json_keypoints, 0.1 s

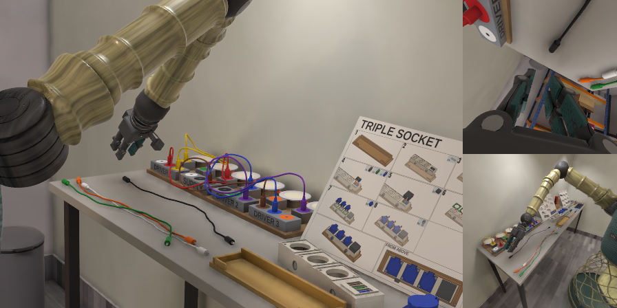R 870 17 939, 48 60 -64, -85 49 -18, 28. Camera -924 -935 1422, 91 33 -24, 35 -94 4
{"arm": {"points": [812.6, -54.0, 1016.0, 890.6, 5.7, 943.0, 849.7, 29.2, 934.3]}}

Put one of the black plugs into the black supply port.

{"arm": {"points": [807.8, -66.8, 975.3, 890.0, -0.6, 913.5, 850.8, 26.4, 908.8]}}
